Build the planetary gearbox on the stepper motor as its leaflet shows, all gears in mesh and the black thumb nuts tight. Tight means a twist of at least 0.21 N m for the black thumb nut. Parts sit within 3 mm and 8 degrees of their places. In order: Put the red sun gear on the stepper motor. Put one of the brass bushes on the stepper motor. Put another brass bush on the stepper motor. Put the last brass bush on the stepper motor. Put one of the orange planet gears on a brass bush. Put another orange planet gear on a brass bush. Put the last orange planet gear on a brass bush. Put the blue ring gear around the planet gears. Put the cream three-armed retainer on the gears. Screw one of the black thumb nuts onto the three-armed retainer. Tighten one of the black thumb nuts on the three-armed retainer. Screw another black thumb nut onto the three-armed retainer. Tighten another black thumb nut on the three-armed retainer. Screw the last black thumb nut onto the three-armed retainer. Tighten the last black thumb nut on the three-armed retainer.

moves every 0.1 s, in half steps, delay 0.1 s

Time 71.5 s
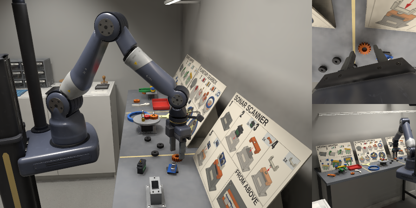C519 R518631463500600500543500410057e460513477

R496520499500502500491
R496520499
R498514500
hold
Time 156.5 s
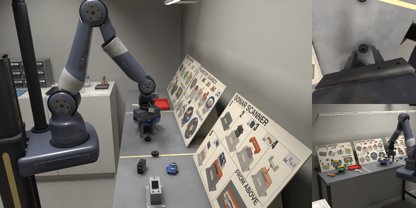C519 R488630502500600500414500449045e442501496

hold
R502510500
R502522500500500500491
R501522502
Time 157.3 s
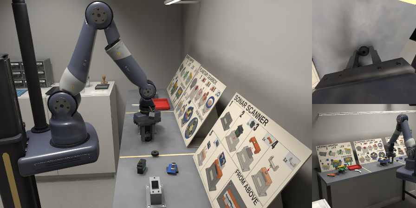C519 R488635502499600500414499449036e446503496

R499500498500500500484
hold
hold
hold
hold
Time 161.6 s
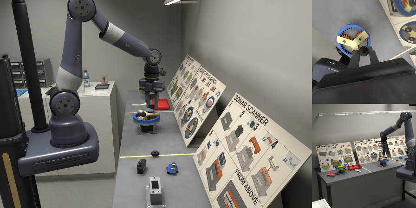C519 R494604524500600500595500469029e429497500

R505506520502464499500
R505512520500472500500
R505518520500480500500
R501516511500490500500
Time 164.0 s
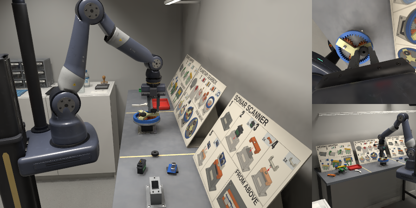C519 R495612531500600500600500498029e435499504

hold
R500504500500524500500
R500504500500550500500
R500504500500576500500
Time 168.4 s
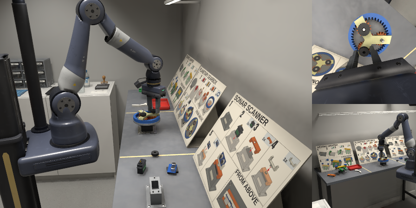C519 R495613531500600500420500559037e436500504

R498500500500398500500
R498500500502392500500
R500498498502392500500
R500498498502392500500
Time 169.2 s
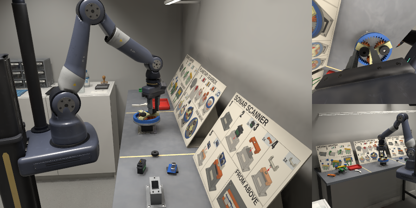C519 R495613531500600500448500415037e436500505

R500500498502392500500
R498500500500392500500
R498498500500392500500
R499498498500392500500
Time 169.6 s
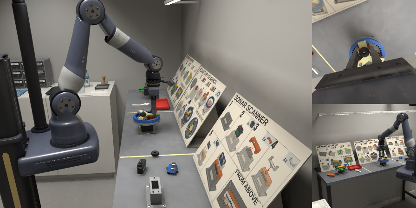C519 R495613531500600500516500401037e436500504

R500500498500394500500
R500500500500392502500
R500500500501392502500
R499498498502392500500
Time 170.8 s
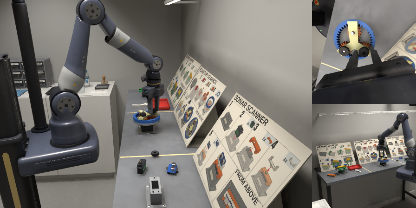C519 R495613531500600500555500583037e436500504

R498500500502406500500
R499498498500426500500
R500500498500452500500
R500500498500480500500
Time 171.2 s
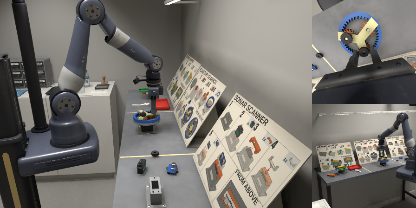C519 R495613531500600500492500600037e436500505

R499500498500496500500
R498498500500500500486
hold
hold
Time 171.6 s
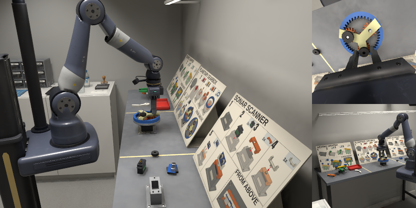C519 R495613531500600500490500600037e436500505

hold
hold
hold
hold
hold
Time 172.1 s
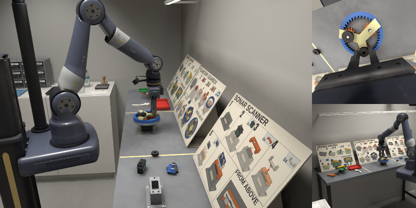C519 R495613531500600500490500600029e436500505

R500500500500500500493
R500500500500516500500
R500500500500540498500
R500500500500566498500
R500500500500588500500
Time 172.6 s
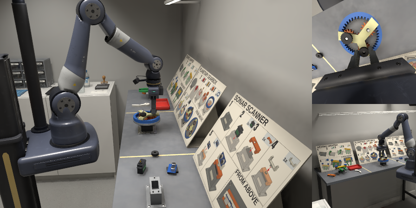C519 R495613531500600500504500600029e436500504

R500500500500602500500
R500500500500606500500
R500500500498608500500
R500500500498608500500
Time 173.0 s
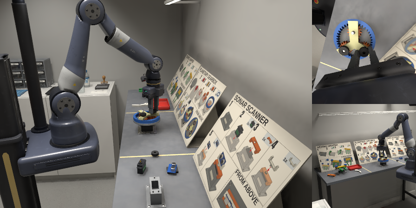C519 R495613531500600500569500572029e436500504

R500500500498606500500
R500500500500606500500
R500500500500606500500
R500500500498606500500
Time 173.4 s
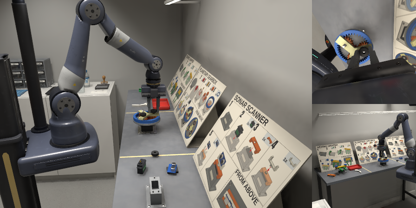C519 R495613531500600500600500500029e436500504

R500500500498608500500
R500500500500608500500
R500500500500608500500
R500500500498608500500
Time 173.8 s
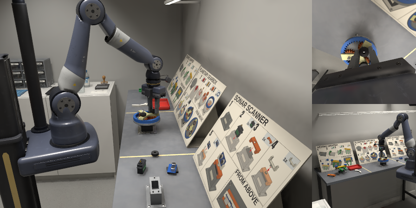C519 R495613531500600500562500422029e436500504

R500500500498608500500
R500500500499606498500
R500500500499608498500
R500500500498608500500
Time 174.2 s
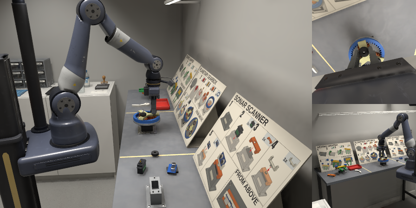C519 R495613531500600500487500401029e436500504

R500500500498606500500
R500500498498606500500
R500500500498608500500
R500500500498606500500
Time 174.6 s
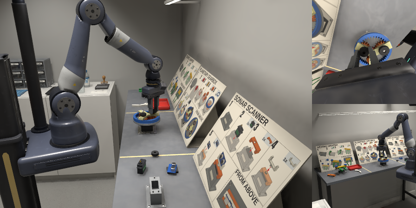C519 R495613531500600500426500433029e436500504

R500500500500606500500
R500500500500608500500
R500500500500608500500
R500500500500606500500
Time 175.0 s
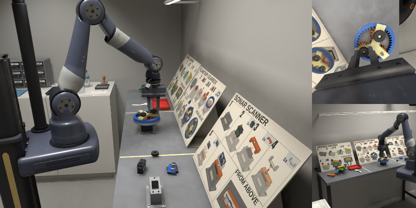C519 R495613531500600500400500507029e436500504

R500500500498596500500
R500500500500576500500
R500500500500548500500
R500500500500520500500
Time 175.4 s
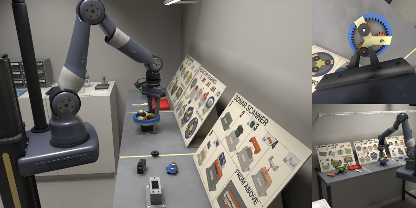C519 R495613531500600500430500572029e436500505

hold
hold
R500500500500500500510
R500500500500500500508
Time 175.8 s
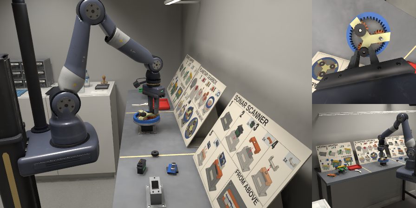C519 R495613531500600500434500575029e436500505

hold
R499498498
R499498498500494500500
R499498498500472500500
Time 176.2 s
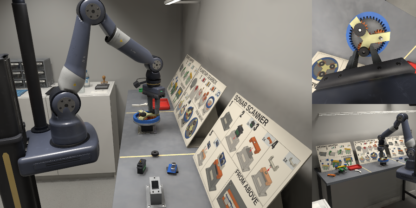C519 R495613531500600500434500575037e436500505

R499500498500448500500
R498500500502422500500
R500500500502402500500
R500498498500394500500
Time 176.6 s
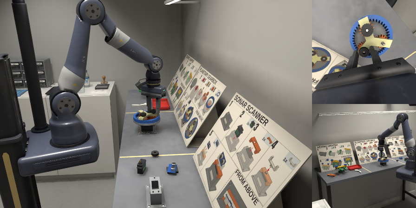C519 R495613531500600500411500546037e436500505

R499498498500392500500
R498500500502392500500
R500500500502394500500
R500500498502396500500
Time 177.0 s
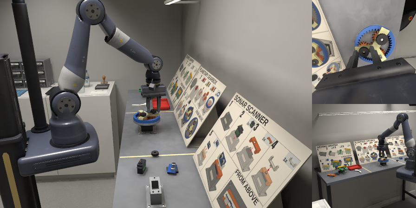C519 R495613531500600500409500459037e436500505

R499498498500392500500
R499498498500394500500
R500500500502392500500
R500500498502392500500
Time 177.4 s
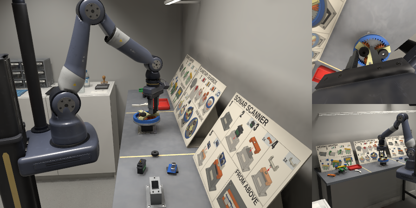C519 R495613531500600500456500410037e436500504

R499500498500392500500
R498498500500394500500
R500498500500392500500
R500500498502392500500
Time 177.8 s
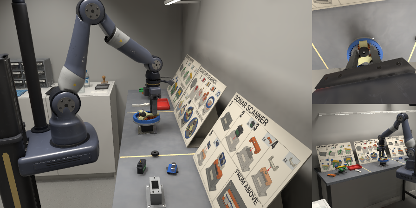C519 R495613531500600500534500406037e436500504

R499500498502392500500
R498500500500394500500
R500498500500392500500
R500498498500394500500
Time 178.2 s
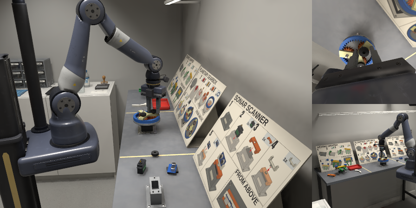C519 R495613531500600500592500460037e436500504

R499500498500392500500
R498500500502392500500
R500500500502392500500
R500498498500394500500
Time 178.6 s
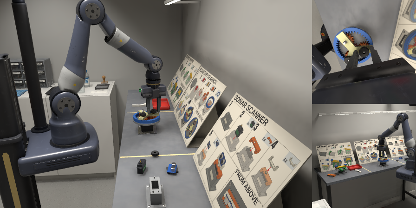C519 R495613531500600500592500538037e436500504

R499498498500394500500
R498498500502392500500
R499500498502396500500
R500500498500416500500
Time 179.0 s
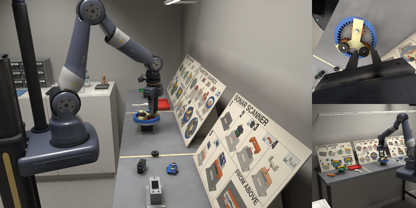C519 R495613531500600500537500593037e436500504

R500500500500440500500
R498498500500466500500
R499498498
hold
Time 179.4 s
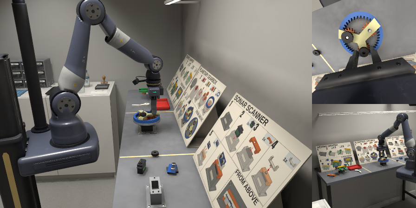C519 R495613531500600500490500600037e436500505

R500500500502500500486
hold
hold
hold
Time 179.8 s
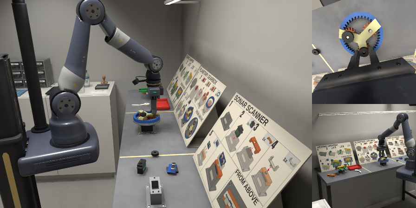C519 R495613531500600500489500599029e436500504

R500500498500506500500
R500500498500528500493
R500500498500554500500
R500500498498578500500
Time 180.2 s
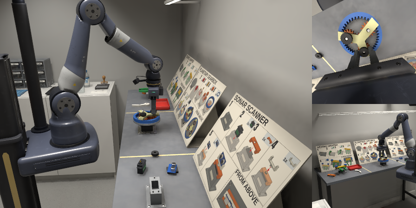C519 R495613531500600500504500600029e436500504

R500500498498596500500
R500500498498604500500
R500500498498606500500
R499500498498608500500
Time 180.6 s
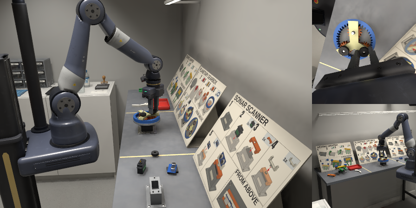C519 R495613531500600501569499573029e436500504

R499500498498608500500
R499500498498608501500
R499500498498608501500
R499500498498606501500
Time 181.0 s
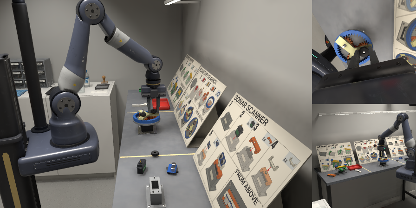C519 R495613531500600500600500500029e436500504

R499500498498606501500
R499500498500608500500
R499500498500606500500
R499500498500608500500
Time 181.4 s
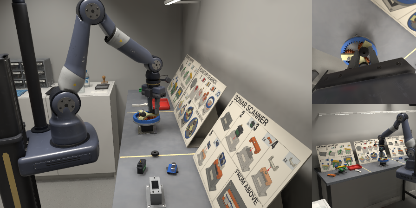C519 R495613531500600500570500429029e436500504

R499500498498608500500
R499500498498606500500
R499500498498608500500
R499500498498606500500
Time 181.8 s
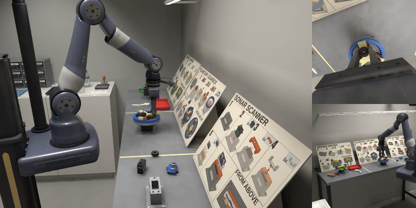C519 R495613531500600500497500400029e436500504

R499500498498604500500
R499500498498606500500
R499500498498606501500
R499500498498606501500
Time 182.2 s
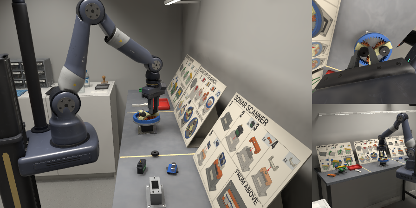C519 R495613531500600500420500440029e436500504

R499500498498606501500
R499500498498608500500
R498500500498608500500
R498500500500608500500
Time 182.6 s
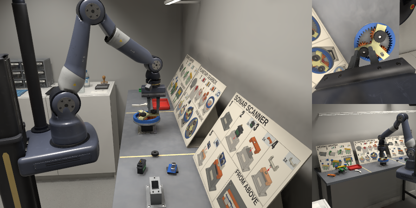C519 R495613531500600500401500517029e436500504

R498500500500602500500
R499500498500584500500
R499500498500562500504
R499500498500534500500
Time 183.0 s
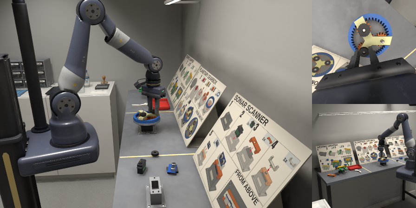C519 R495613531500600500430500571029e436500504

hold
hold
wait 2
R500500500500500500510
R500500500500500500508
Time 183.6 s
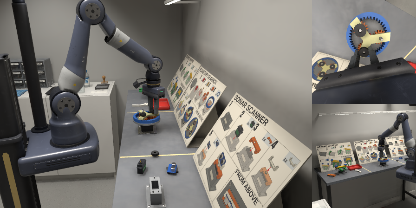C519 R495613531500600500434500575029e436500504

hold
R499498498
R499498498500494500500
R500498498500472500500
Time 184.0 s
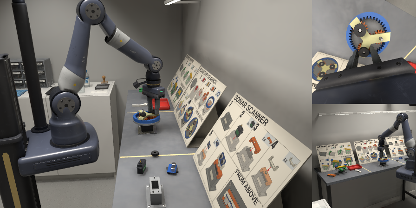C519 R495613531500600500434500575037e436500504

R500500500500446500500
R500500500500420500500
R498498500500404500500
R499498498502396500500
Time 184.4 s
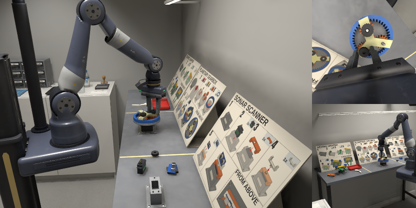C519 R495613531500600500411500545037e436500505

R499500498502392500500
R500500498500392500500
R500498500500392500500
R500498500502392500500
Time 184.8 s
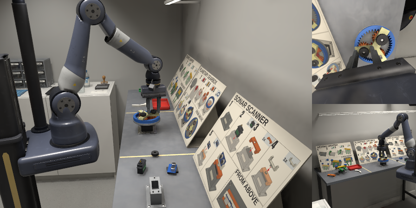C519 R495613531500600500405500468037e436500505

R499500498502394500500
R499500498500396500500
R500498500500392500500
R500498500500394500500
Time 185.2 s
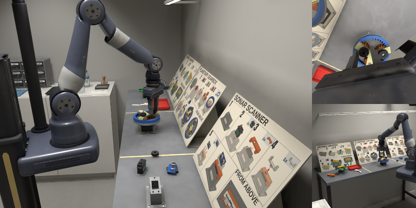C519 R495613531500600500457500410037e436500504

R499500498500392502500
R499500498501392502500
R500500500502394500500
R500500500502394500500
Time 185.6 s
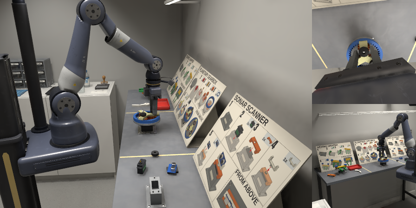C519 R495613531500600500535500406037e436500505

R499498498500394500500
R499498498500392500500
R498498500502392500500
R500500500502392500500
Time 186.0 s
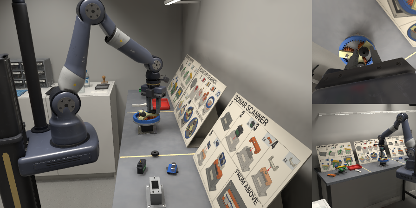C519 R495613531500600500591500459037e436500505

R500500498500394500500
R500500498500392500500
R498498500502392500500
R498498500502392500500
